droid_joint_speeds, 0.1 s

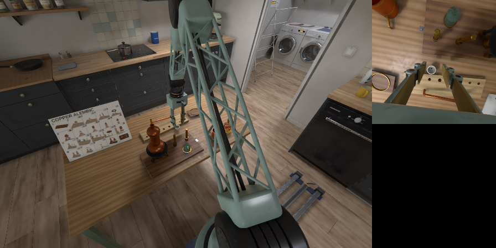R joints 18 54 97 0 31 -17, 803 -255 113, -2 1 -100, 1 100 1, 56. Torso joints 222. Base. Camera 50 165 898, 61 -40 -68, -54 -84 0

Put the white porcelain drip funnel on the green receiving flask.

[-0.01, 0.17, -0.25, 0.00, 0.08, -0.04, 0.68, 0.000, 0.000, 0.000, 0.00]
